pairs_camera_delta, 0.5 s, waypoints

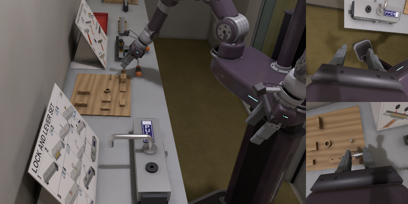R -148 -199 1662, -65 65 41, -6 -57 82, 35. L 275 75 882, -41 67 62, 5 -67 74, 60. Base. Camera 879, 8 -82 -56

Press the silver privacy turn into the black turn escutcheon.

R: position x=+1 y=-6 z=-4 rotation rx=-0.2 ry=+0.3 rz=+0.0 grip=-34 | L: position x=+0 y=+0 z=+0 rotation rx=-0.2 ry=+0.5 rz=+0.1 | base forward=+0 left=+0 turn_left=+0.0
